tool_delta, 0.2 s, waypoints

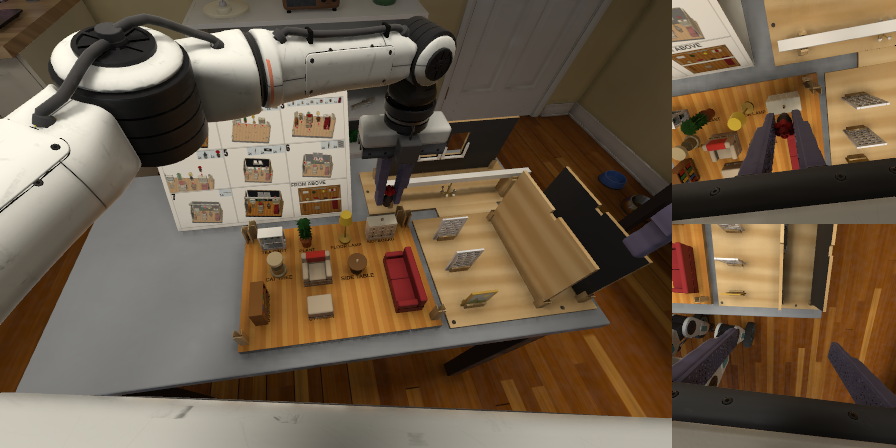R 418 275 173, 0 100 0, 100 0 2, 128. L 100 413 364, -1 100 0, 99 1 11, 23. Base. Head 2 54. Camera 563, 0 81 59, 100 0 0

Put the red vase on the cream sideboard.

R500500500500500500500 L501499530499501500497 B500500500
